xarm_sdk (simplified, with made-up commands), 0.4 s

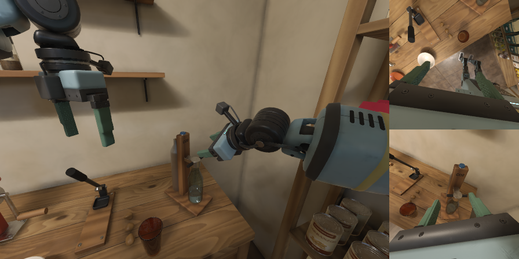R 553 165 359, 43 74 -52, 89 -23 40, 68. L 314 348 456, 0 0 -100, 0 -100 0, 110. Camera 161 38 564, 86 38 -34, 41 -91 0
right.set_servo_cartesian([553.2, 165.4, 359.1, 142.3, -49.1, 105.8])
right.set_gripper_position(526)
left.set_servo_cartesian([314.4, 347.7, 456.0, -180.0, 0.0, 0.1])
left.set_gripper_position(850)

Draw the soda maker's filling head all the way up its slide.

right.set_servo_cartesian([603.3, 190.7, 324.6, 161.0, -72.5, 80.2])
left.set_servo_cartesian([314.4, 347.9, 456.0, -180.0, 0.0, 0.1])
